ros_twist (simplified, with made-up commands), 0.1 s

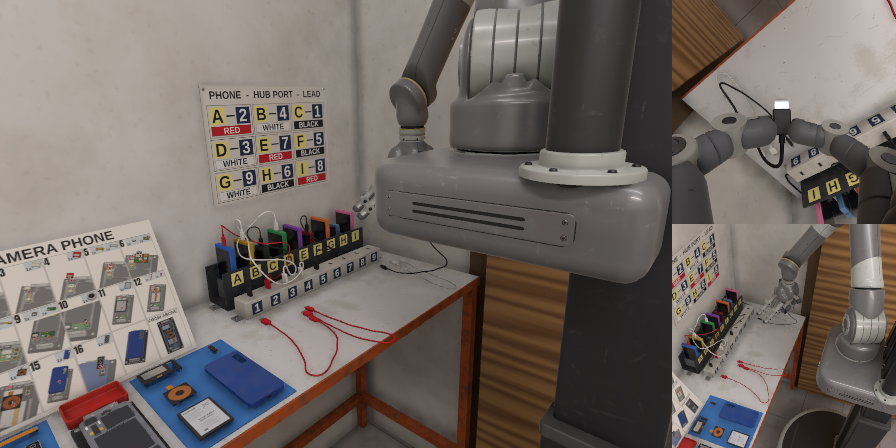R 406 -289 1011, 4 -3 -100, 65 76 0, 9, tips 0 -18 158, 30 125 156, 0 14 160, -30 126 156. Base. Camera -153 535 1267, 68 -68 -27, -72 -70 -4

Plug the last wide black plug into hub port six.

twist: {linear: {x: 0.000, y: 0.000, z: 0.000}, angular: {x: 0.00, y: 0.00, z: 0.00}}
gripper: {position: 0.000}
thumb: {thumb_x: 0.000, thumb_y: 0.000, thumb_z: 0.000}
index: {index_x: 0.000, index_y: 0.000, index_z: 0.000}
middle: {middle_x: 0.000, middle_y: 0.000, middle_z: 0.000}
ring: {ring_x: 0.000, ring_y: 0.000, ring_z: 0.000}
cmd_vel: {linear: {x: 0.000, y: 0.000}, angular: {z: 0.00}}
